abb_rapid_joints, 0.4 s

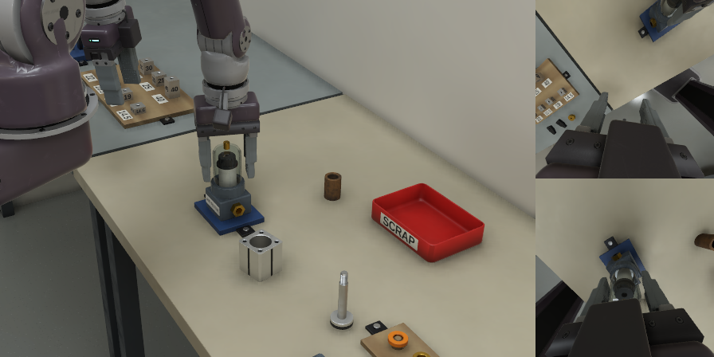R joints -15 50 42 66 0 22 -35, 461 -82 936, 0 0 -100, 76 -65 0, 58. L joints -11 31 33 101 2 7 -57, 429 115 1033, 14 -3 -99, -91 -40 -11, 58. Torso joints 910. Base. Camera -362 -850 1587, 66 55 -51, 64 -77 0
T_ROB_R: MoveAbsJ [-14.9,49.5,41.9,66.3,0.2,22.3,-34.7], vmax, fine, tool0;
T_ROB_R: g_MoveTo 58.3;
T_ROB_L: MoveAbsJ [-11.2,31.3,32.6,101.3,1.6,6.7,-56.6], vmax, fine, tool0;
T_ROB_L: g_MoveTo 58.1;
Set_torso [909.9];
Set_base [0.0,0.0,0.0];

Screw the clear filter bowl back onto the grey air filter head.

T_ROB_R: MoveAbsJ [-15.0,49.4,42.1,66.4,-0.6,22.0,-33.6], vmax, fine, tool0;
T_ROB_R: g_MoveTo 34.6;
T_ROB_L: MoveAbsJ [-11.2,31.4,32.6,101.2,1.6,6.8,-56.6], vmax, fine, tool0;
Set_base [0.1,-0.1,0.0];
